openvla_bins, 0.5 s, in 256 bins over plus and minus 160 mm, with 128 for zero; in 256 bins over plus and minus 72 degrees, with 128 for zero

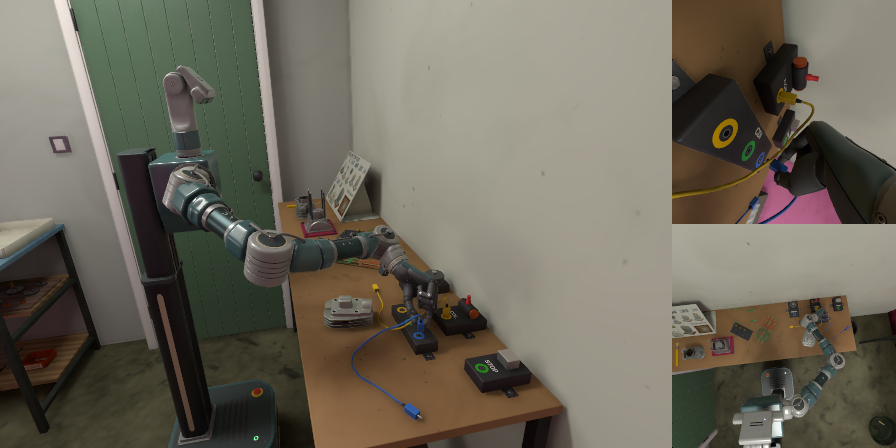R 198 225 846, -13 80 -58, 99 10 -9, 3, tips 11 33 125, 15 59 127, 7 44 67, -10 42 59, -22 41 54. Base. Camera 581, -5 -94 -35

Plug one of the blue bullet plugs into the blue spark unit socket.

128 135 130 128 127 132 0 129 129 128 128 128 128 128 128 128 128 128 127 128 128 128 128 128 128
